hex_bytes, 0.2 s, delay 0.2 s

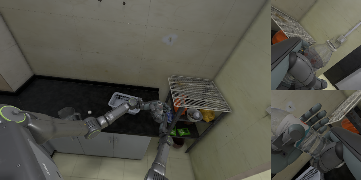R 231 793 617, -65 9 75, 74 -15 66, 7, tips 17 37 146, 25 63 148, 5 61 147, -14 59 145, -33 106 130. L 286 709 544, 73 13 -67, -68 8 -73, 90, tips 18 0 148, 25 -108 149, 5 -108 149, -15 -109 145, -32 -111 128. Camera 1038, 7 68 73, 99 -10 0

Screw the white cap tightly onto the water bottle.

800800800800800800FFF8008008008008008008008008008008008008008008008097FD71F8008008003888008008008008008008008008008008008008097EF7FD
